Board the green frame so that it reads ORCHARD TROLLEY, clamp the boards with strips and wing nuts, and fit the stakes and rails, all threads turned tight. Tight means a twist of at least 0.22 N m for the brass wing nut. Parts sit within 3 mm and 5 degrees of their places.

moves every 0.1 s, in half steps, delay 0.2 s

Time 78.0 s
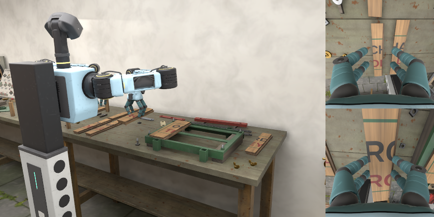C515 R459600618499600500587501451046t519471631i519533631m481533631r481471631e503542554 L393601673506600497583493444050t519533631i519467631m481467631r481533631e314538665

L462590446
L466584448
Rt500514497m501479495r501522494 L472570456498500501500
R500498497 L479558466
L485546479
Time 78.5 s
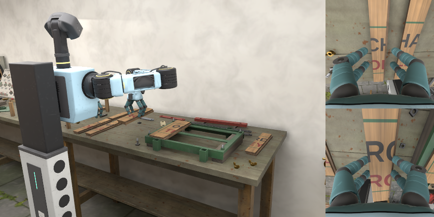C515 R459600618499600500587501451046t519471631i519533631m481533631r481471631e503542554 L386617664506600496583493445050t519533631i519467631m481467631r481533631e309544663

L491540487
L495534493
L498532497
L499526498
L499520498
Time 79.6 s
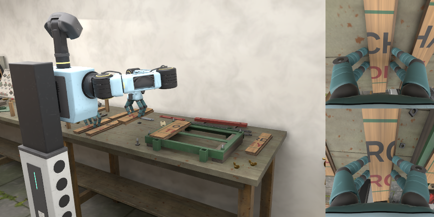C515 R459600618499600500587501451046t519471631i519533631m481533631r481471631e503542554 L385628662505600496583493445049t519533631i519467631m481468631r481532631e309548663

Lr500493499
Lt500494499i500509499m500509499r500491499
hold
hold
Lt500496499i500509498m500509498r500493498
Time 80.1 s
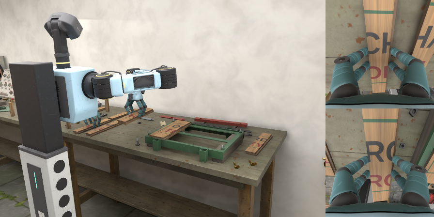C515 R459600618499600500587501451046t519471631i519533631m481533631r481471631e503542554 L384628662505600496583493445042t519529630i519470631m481470631r481529631e309548663

Lt500495499i500511498m500511498r500492498
Lt500495499i500512497m500512497r500491498
Lt500494499i500514497m500514497r500490498
R497498502 L500498497i500515497m500515497r500489498
R491498509499502498500 L500490497t500493499i500516496m500516496r500487497
R483498522500502497500 L500480497t500492499i500517496m500517496r500486497
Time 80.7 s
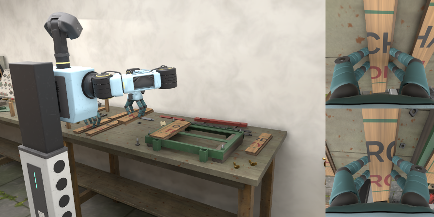C515 R459600618499600500587501451046t519471631i519533631m481533631r481471631e503542554 L384628662506600496583493445040t519527630i519471631m481471631r481527630e309548663

R470496538499504496500 L500468497t500490498r500483496
R456496555500504493500e466486577 L500452497t500489497i500518495m500518495r500482495
R443496572499506491500 L499434498t500488496i500519494m500519494r500480494
R437496581500508490500i501475493m501479495r501522494e465490571 L499410498t500487497i500520494m500520494r500479494e488470494
R437496581501508492500e436494596 L499390498e487464492
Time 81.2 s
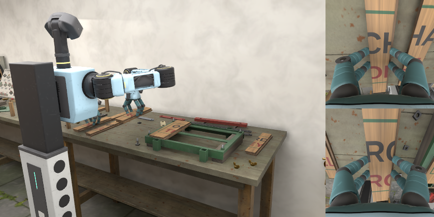C515 R453600627503600499586497449046t519471631i519533631m481533631r481471631e498541567 L385621662506600496583493445038t519527630i519472631m481472631r481527631e308546662

R443496572501506492500 L499374498e490464492
R452496561500504493500 L500368500500500500500e493464493
R464498543501504494500 L495382513501500502500e497470495
R476498529 L488410538503500505500e500476497
R487498516 L481444557506500508500e504484499
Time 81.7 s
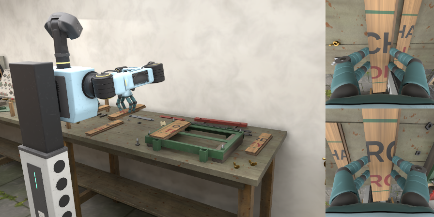C515 R442600642508600498583492445046t519471631i519533631m481533631r481471631e485539583 L384596663506600496583493445038t519527630i519472631m481472631r481527631e305539660

L479474564507500510500
R498498501 L482492554506500508500
L488500538
L493500522502500503500
hold
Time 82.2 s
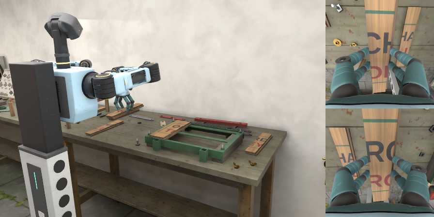C515 R440600644509600498583492445046t519471631i519533631m481533631r481471631e483540586 L381590674501600499583499445038t519527630i519472631m481472631r481527631e305537660

hold
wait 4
R502496496
hold
hold
hold
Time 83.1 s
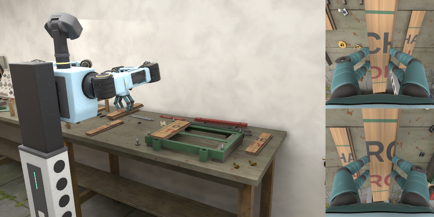C515 R440599644509600498583492445046t519471631i519533631m481533631r481471631e483540585 L380590676500600500583500445038t519527630i519472631m481472631r481527631e305537660

hold
B501495500
B502487500
B504477500
B506468500
B508459501
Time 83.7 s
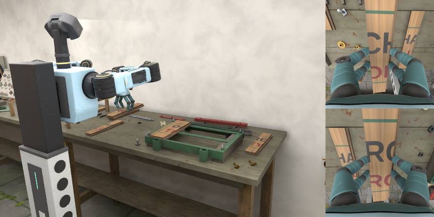C515 R442599643509600498583491445046t519471631i519533631m481533631r481471631e488540583 L382590675500600500583500445038t519527630i519472631m481472631r481527631e310537658

B509452501
L499498498 B509445501
B510440500
B512436501
B512433501
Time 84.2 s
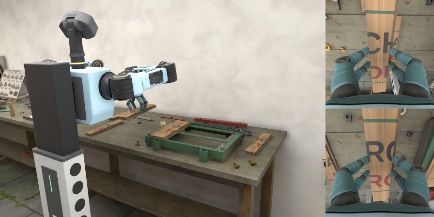C515 R469599632509600498583492445046t519471631i519533631m481533631r481471631e513540573 L409590663500600500584500445038t519527630i519472631m481472631r481527631e334537647

Ri501475493m501479495r501522494 B512431501
Ri501475493m501479495r501522494 B512430500
Ri501475493m501479495r501522494 B513432501
Ri501475493m501479495r501522494 B512435501
Ri501475493m501479495r501522495 B511439501
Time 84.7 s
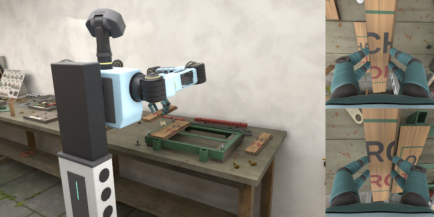C515 R500599618509600498583492445046t519471631i519533631m481533631r481471631e546540559 L439590650500600500584500445038t519527630i519472631m481472631r481527631e367537632

Rt500513498i501475493m501479495r501522495 B510443500
R498498497i501475493m501479495r501522494 B509449500
Ri501475493m501479495r501522494 B508457501
Ri501475493m501479495r501522494 B506465501
Ri501475493m501479495r501522494 B504474500
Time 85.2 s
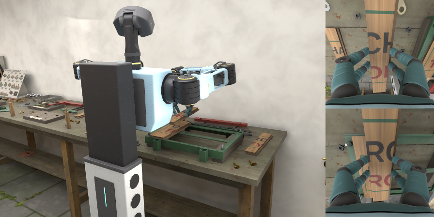C515 R528599606509600499583492445046t519470631i519533631m481533631r481470631e573540547 L468590638500600500584500445038t519527630i519472631m481472631r481527631e394537621

Ri501475493m501479495r501522494 B503483500
Ri501475493m501479495r501522494
Ri501475493m501479495r501522494
Ri501475493m501479495r501522494
Ri501475493m501479495r501522494
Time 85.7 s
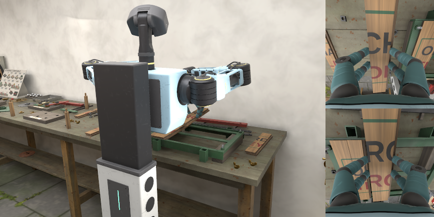C515 R537599602508600499583492445046t519470631i519533631m481533631r481470631e581540544 L477590633500600500584500445038t519527630i519472631m481472631r481527631e401537617

Ri501475493m501479495r501522494
Ri501475493m501479495r501522494
Ri501475493m501479495r501522494
Ri501475493m501479495r501522494
Ri501475493m501479495r501522494
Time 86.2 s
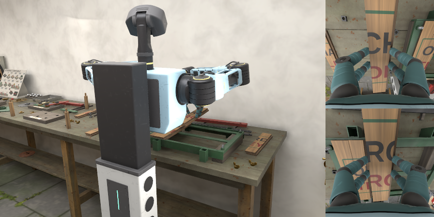C515 R537599603509600499583492445046t519470631i519533631m481533631r481470631e581540544 L476590634500600500584500445038t519527630i519472631m481472631r481527631e401537618

Ri501475493m501479495r501522494
Ri501475493m501479495r501522494
Ri501475493m501479495r501522494
Ri501475493m502479495r502522494
Ri501475493m502479495r502522494
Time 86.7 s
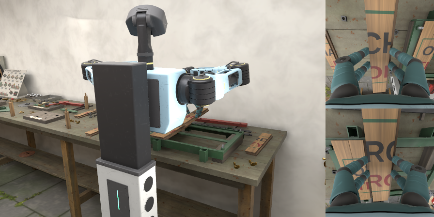C515 R537599603509600499583492445046t519470631i519533631m481533631r481470631e581540544 L476590634500600500584500446038t519527630i519472631m481472631r481527631e401537618

Ri501475493m502479495r502522494
Ri502475493m502479495r502522494
Ri502475493m502479495r502522494
Ri502475493m502479495r502522494
Ri502475493m502479495r502522494
R498500490i502475493m502479495r502522494
R492504481i502475493m502479495r502522494
R482514464i502475493m502479495r502522494
R472524446i502475493m502479495r502522494
R466532431i502475493m502479495r502522494
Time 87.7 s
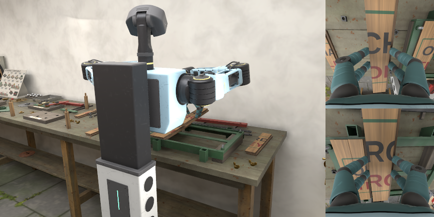C515 R535600600509600499583492445046t519470631i519533631m481533631r481470631e581540544 L476590634500600500584500446038t519527630i519472631m481472631r481527631e401537618

R460536423i502475493m502479495r502522494
R465534429500502503500i502475493m502479495r502522494
R471530442i502475493m502479495r502522494
R481530459i502475493m502479495r502522494
R487530475i502475493m502479495r502522494
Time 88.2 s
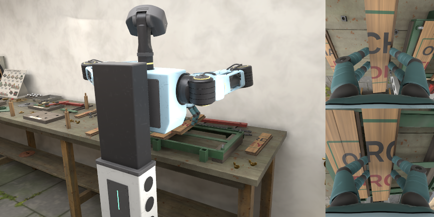C515 R529607588509600499583492445046t519470631i519533631m481533631r481470631e584543541 L476590634500600500584500446038t519527630i519472631m481472631r481527631e401537618

R492526486i502475493m502479495r502522494
R496522491i502475493m502479495r502522494
R496516491i502475493m502479495r502522494
R495510489i502475493m502479495r502522494
R496506491498500501500i502475493m502479495r502522494
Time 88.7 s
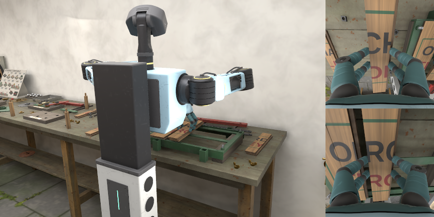C515 R526613584508600499583492445046t519470631i519533631m481533631r481470631e584546541 L476590634500600500584500445038t519527630i519472631m481472631r481527631e401537618

R498506494497500502500i502475493m502479495r502522494
R499506496495500503500i502475493m502479495r502522494
R499506496t500512497i501479494m502482496r502519495
Rt500505499i501491498m501493499r501508498
Rt500499500i500501500m500501500r500499500
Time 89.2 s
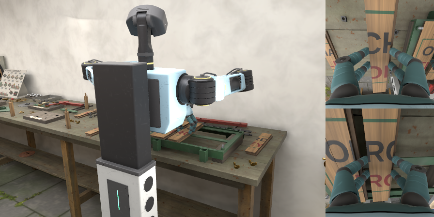C515 R526615583507600497583493445046t519470631i519533631m481533631r481470631e584547542 L476590634500600500584500445038t519527630i519472631m481472631r481527631e401537618

R501500494t500497500i500503500m500503500r500497500
Rt500495500i500504500m500505500r500495500
hold
Ri500503500
Rr500499500
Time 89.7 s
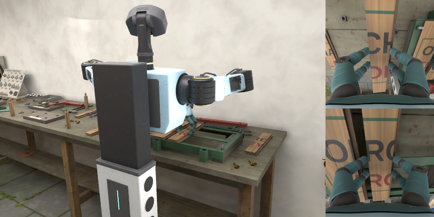C515 R526615583506600496583492445055t519466631i519537631m481537631r481466631e584547541 L476590634500600500584500446038t519527630i519472631m481472631r481527631e401537618

Rm500498500
Ri500498500
hold
R503498498
R503498498501500502500
R505494497508500511500
R504488495515500521500t500499500r500498500
R504484492519500531500
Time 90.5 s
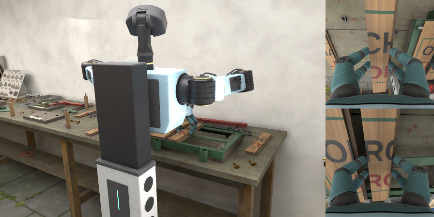C515 R526615583506600496583493445055t519465631i519536631m481536631r481465631e585547540 L476590634500600500584500445038t519527630i519472631m481472631r481527631e401537618

R505482494520500532500r500499500
R499486498516500526500
R487492506510500515500
R478498511505500507500
R473500514
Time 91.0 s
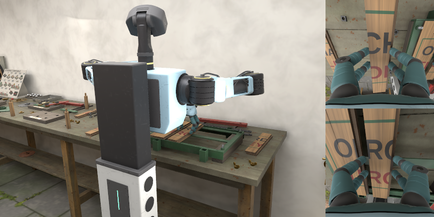C515 R526612583487599509582516445056t519464631i519536631m481536631r481464631e593549530 L476590634500600500584500445038t519527630i519472631m481472631r481527631e401537618

R476500514i500500501m500500501
R481498511
R487498506
hold
Ri500499500m500498500
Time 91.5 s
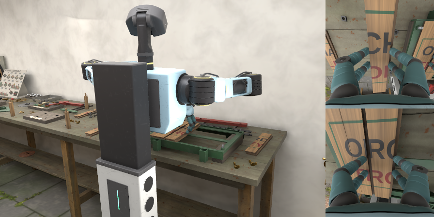C515 R522612586485598510582518445057t519464631i519537631m481537631r481464631e590550534 L476590634500600500584500445038t519527630i519472631m481472631r481527631e401537618

hold
Rm500499500
hold
R500496497
R502488496
R502474496 L504498495
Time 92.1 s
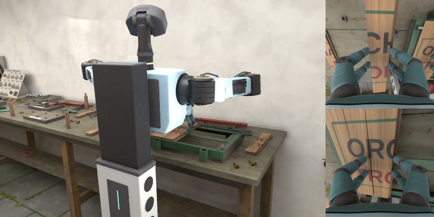C515 R521612586485598510582518445056t519464631i519537631m481536631r481464631e590550534 L476590634500600500584500446038t519527630i519472631m481472631r481527631e401537618

R504458495 L510498490
R511448492 L526500482
R537444486499498498500 L548502471499500498500
R564450477 L572506459500500497500
R595466468497500495500e543480426 L592508447
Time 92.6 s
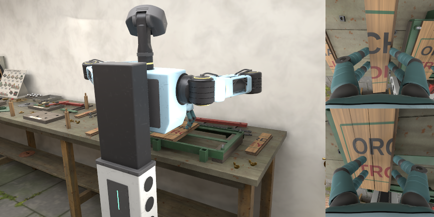C515 R523604585485598510582518446056t519464631i519537631m481536631r481464631e591546532 L480591632500600500584500446038t519527630i519472631m481472631r481527631e404537619

R613484462497500495500e542486414 L608510438499500496500
R623496460495500493500 L617512433499502496500
R625500459495500493500 L618512432498502494500
R625500459494500492500 L620512430e618490515
R625500459494500492500 L620512430498500494500e621490505
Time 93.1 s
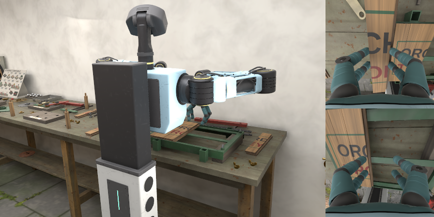C515 R546600578488599508583514446056t519464631i519536631m481536631r481464631e600544514 L502593620502600500583498445038t519527630i519472631m481472631r481527631e424534625

R623500460494500492500 L618512432
R623500460494500492500 L618512432500500493500
R623500460494500492500 L618510432
R623502460494500492500 L615510434
R623502460495500493500 L607512437499502496500
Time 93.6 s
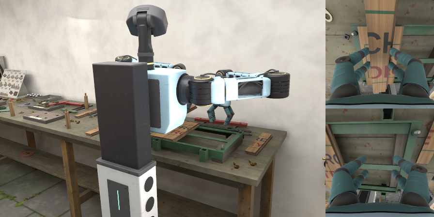C515 R572600570493600504583508445056t519464631i519536631m481536631r481464631e603544496 L527596606505600499583496445038t519527630i519472631m481472631r481527631e450533624

R619500460497500492500 L596514445498502494500
R610500465497500492500 L578518455
R596500469497500492500 L557518467501500494500
R578500475495500493500e496496481 L533518481
R559498480e498494487 L516516491
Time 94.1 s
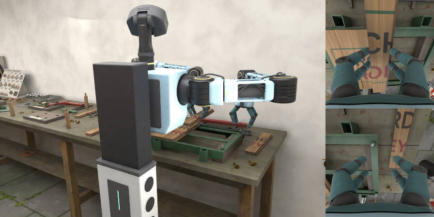C515 R597601562497600502584504445056t519464631i519536631m481536631r481464631e602545484 L547600595507600498583494444038t519527630i519472631m481472631r481527631e469536617

R541498486 L503510498
R525498490498500497500
hold
hold
hold
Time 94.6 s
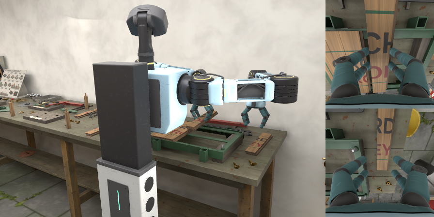C515 R607601559499600500584501445056t519464631i519536631m481536631r481464631e602545482 L549602594508600499583493444038t519527630i519472631m481472631r481527631e472537616

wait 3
R494498502 L496498501
hold
hold
R496498501 L494498499
hold
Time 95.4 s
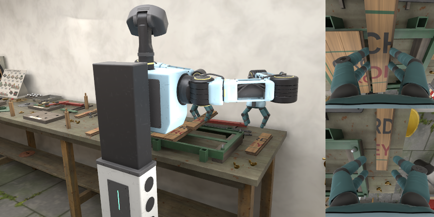C515 R606601559499600500584500445056t519464631i519536631m481536631r481464631e602545483 L549602594508600499583493444038t519527630i519472631m481472631r481527631e471537617

hold
L497498500
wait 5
L491500491
L485504482
L472512464499500498500
L463518448
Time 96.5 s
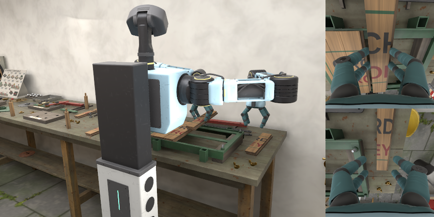C515 R606601559499600500584500445056t519464631i519536631m481536631r481464631e602545483 L548602593508600499583493444038t519527630i519472631m481472631r481527631e471537617

L455524436497498500500
L454526432497498500500
L459526441
L468526454
L477526470
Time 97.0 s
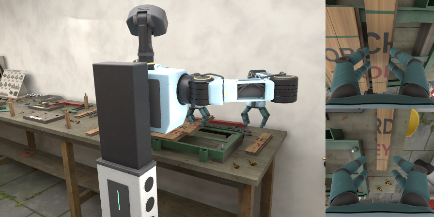C515 R606601559499600500584500445056t519464631i519536631m481536631r481464631e602545483 L541607582509600498583492445038t519527630i519472631m481472631r481527631e469538618

L485526482e500504500
L489524488
L493520493499500498500
L494512492497500500500
L493508493
